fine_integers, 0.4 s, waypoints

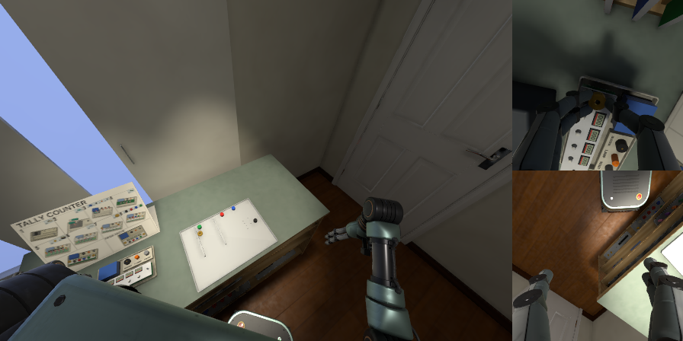R 452 -258 1014, 0 0 -100, 0 100 0, 126, tips 0 -75 146, 12 74 147, -12 74 147. L 103 674 834, 0 0 -100, 58 82 0, 16, tips 0 18 145, 12 -15 147, -12 -14 146. Base. Head 14 46. Camera 130 22 1664, 68 16 -72, 23 -97 0
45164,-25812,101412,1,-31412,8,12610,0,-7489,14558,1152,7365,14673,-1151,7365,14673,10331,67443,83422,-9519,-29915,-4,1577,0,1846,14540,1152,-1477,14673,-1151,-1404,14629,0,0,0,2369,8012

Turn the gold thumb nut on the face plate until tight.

45174,-25836,101400,1,-31414,-16,12610,0,-7487,14560,1151,7361,14675,-1152,7360,14675,10344,67401,83545,-6858,-30626,26,2156,0,2188,14568,1151,-1855,14707,-1152,-1787,14652,-6,-18,-3,2366,8014
